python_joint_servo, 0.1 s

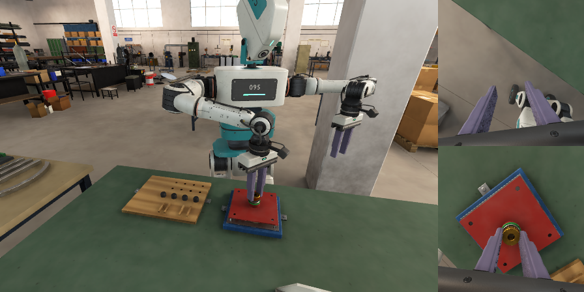R joints 94 20 -101 84 95 -81 36, 499 -70 76, 0 0 -100, 46 -89 0, 31. L joints 94 79 -87 128 -85 95 -106, 340 330 137, 0 0 -100, 42 -91 0, 54. Torso joints 369. Base. Camera 1061 -263 539, -90 10 -43, 11 99 1
right.servo_j([1.639, 0.343, -1.755, 1.462, 1.650, -1.416, 0.627])
right.gripper.move(0.031)
left.servo_j([1.641, 1.378, -1.522, 2.229, -1.492, 1.655, -1.855])
left.gripper.move(0.054)
torso.move(0.369)
base.move(0.000, 0.000, 0.000)

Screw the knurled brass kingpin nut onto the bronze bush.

right.servo_j([1.637, 0.340, -1.761, 1.460, 1.648, -1.411, 1.063])
right.gripper.move(0.021)
left.servo_j([1.639, 1.378, -1.524, 2.229, -1.494, 1.652, -1.855])
